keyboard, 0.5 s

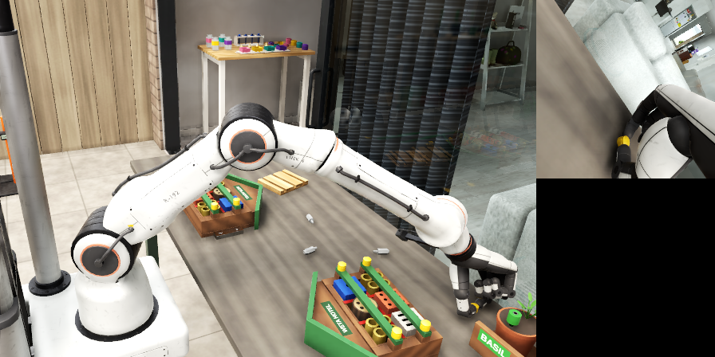R 501 719 827, 18 95 -25, 81 0 59, 2, tips 24 48 154, 26 81 156, 9 61 95, -14 58 85, -30 58 77. Base. Camera 720, 2 44 90, 100 -4 0

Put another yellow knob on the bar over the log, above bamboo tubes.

> a21 r58 w17 q1 x2 middle 0 2 -4 ring 0 1 -3 little -1 1 -3
